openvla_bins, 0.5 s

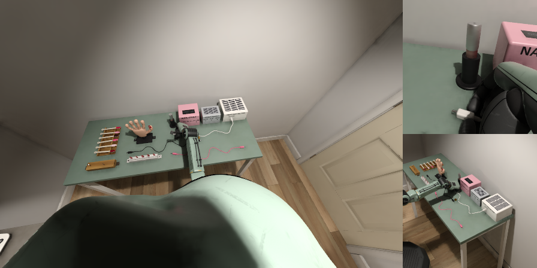R -192 3 1007, -50 48 72, 0 -83 56, 4, tips 23 38 128, 24 70 131, 8 52 89, -14 49 80. Base. Head 25 56. Camera 834, 0 -56 -83

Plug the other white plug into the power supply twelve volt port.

128 128 128 128 128 128 0 129 138 124 130 119 123 128 128 126 128 128 126 128 128 128 128 128
